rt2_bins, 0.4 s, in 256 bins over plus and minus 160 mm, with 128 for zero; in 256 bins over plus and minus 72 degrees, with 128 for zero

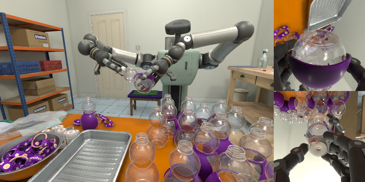R 586 -292 1000, 17 87 -46, -98 10 -16, 40, tips 0 -30 146, 23 16 146, 0 28 147, -23 9 148. L 605 -179 942, 57 -61 -55, 77 18 60, 87, tips 0 53 144, 23 -47 146, 0 -52 147, -23 -46 147. Camera 1229 -74 1061, -95 -21 -25, -21 98 -2

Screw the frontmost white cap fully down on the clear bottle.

0 128 128 128 128 128 128 217 128 150 119 128 116 123 128 115 125 128 119 122 128 128 128 128 128 128 109 128 128 128 128 128 128 128 128 128 128 128 128
